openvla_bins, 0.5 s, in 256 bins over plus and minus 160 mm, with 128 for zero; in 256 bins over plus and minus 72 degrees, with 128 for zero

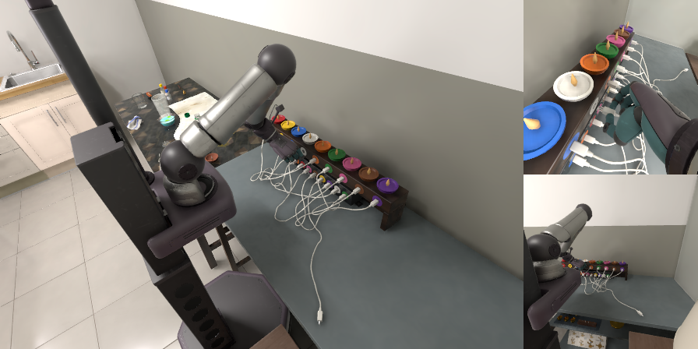R 144 -71 1130, 47 46 76, 60 47 -65, 2, tips 18 35 106, 18 58 108, 6 45 62, -10 43 55, -22 42 51. Base. Camera 801, -13 -75 -65

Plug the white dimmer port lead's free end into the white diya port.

134 124 130 128 131 130 0 128 128 128 128 128 128 128 128 128 128 128 128 128 128 128 128 128 128
